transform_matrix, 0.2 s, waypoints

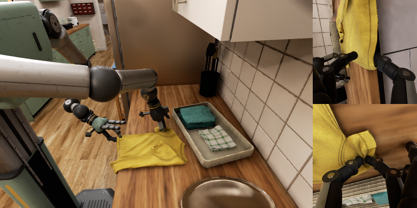R 559 141 930, 28 2 -96, 9 99 5, 0, tips 0 -11 145, 23 78 145, 0 6 147, -23 84 143. L 322 91 925, 80 -39 -45, -41 19 -89, 26, tips 0 23 145, 23 -101 131, 0 -21 146, -23 -100 132. Base. Camera 524 -529 1524, 0 84 -55, 100 -3 -4
right matrix: -0.956 0.089 0.278 0.559 0.099 0.995 0.023 0.141 -0.275 0.049 -0.960 0.930; gripper: 0.000; thumb: 0.000 -0.011 0.145; index: 0.023 0.078 0.145; middle: 0.000 0.006 0.147; ring: -0.023 0.084 0.143
left matrix: -0.436 -0.410 0.801 0.322 -0.900 0.193 -0.391 0.091 0.006 -0.891 -0.454 0.925; gripper: 0.026; thumb: 0.000 0.023 0.145; index: 0.023 -0.101 0.131; middle: 0.000 -0.021 0.146; ring: -0.023 -0.100 0.132
base: 0.000 0.000 0.000

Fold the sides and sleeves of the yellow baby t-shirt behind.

right matrix: -0.957 0.090 0.276 0.559 0.101 0.995 0.026 0.141 -0.272 0.053 -0.961 0.926; thumb: 0.000 -0.002 0.142; index: 0.023 0.077 0.145; middle: 0.000 -0.010 0.140; ring: -0.023 0.089 0.140
left matrix: -0.436 -0.411 0.801 0.322 -0.900 0.193 -0.391 0.092 0.006 -0.891 -0.454 0.925; index: 0.023 -0.103 0.129; middle: 0.000 -0.020 0.146; ring: -0.023 -0.103 0.128
